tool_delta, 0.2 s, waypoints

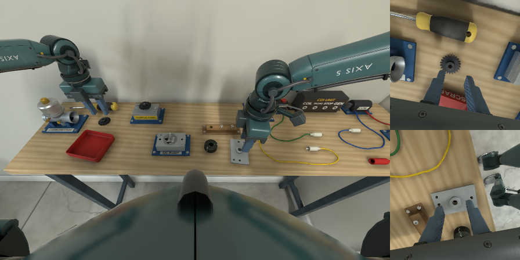R 152 376 269, 0 100 0, -14 0 -99, 38. L -341 376 404, 1 100 -1, 100 -1 -1, 34. Base. Head 0 50. Camera 1336, 0 77 64, 100 0 0

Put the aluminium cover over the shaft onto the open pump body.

R494498533500500500500 L500499500 B501500499 E500498
